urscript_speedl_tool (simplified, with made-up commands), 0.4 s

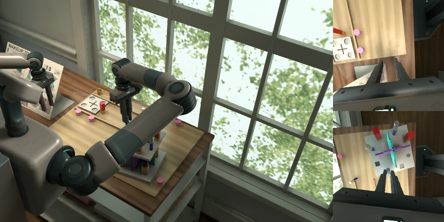R -124 1132 1295, 6 100 -7, -71 0 -71, 15. L -538 1234 1485, 9 99 -6, -51 0 -86, 40. Base. Camera 1372, 3 64 77, 100 -5 0

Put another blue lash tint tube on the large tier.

right: speedl(in_tool([-0.003, 0.000, 0.016, 0.00, 0.00, 0.00]), a=5)
right: rq_move(236)
left: speedl(in_tool([0.000, 0.000, 0.000, 0.00, 0.00, 0.00]), a=5)
left: rq_move(175)
set_base([0.000, 0.000, 0.000])
